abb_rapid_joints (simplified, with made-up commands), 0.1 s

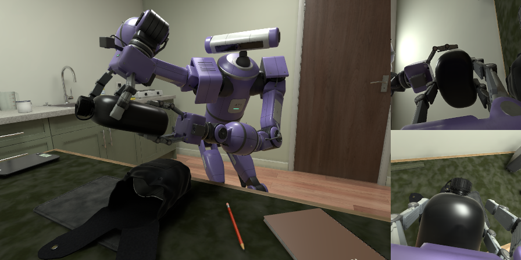R joints -5 110 48 92 -108 92 82, 572 -603 260, 20 -53 -82, -93 -36 0, 121. L joints 80 -10 -43 73 -165 0 -81, 532 -496 230, 33 -89 32, 11 -30 -95, 75. Torso joints 293. Camera 1130 -546 329, -94 28 -22, 29 96 -3
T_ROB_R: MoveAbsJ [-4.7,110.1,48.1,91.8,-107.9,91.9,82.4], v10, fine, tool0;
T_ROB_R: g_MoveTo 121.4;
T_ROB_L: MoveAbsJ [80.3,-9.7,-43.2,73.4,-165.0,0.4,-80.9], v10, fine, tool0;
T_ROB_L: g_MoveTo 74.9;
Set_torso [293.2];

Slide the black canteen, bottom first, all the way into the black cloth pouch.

T_ROB_R: MoveAbsJ [-4.7,109.9,48.1,92.0,-108.1,91.7,82.4], v10, fine, tool0;
T_ROB_R: g_MoveTo 112.3;
T_ROB_L: MoveAbsJ [80.5,-9.6,-43.4,73.2,-164.8,-0.4,-80.6], v30, fine, tool0;
T_ROB_L: g_MoveTo 100.0;
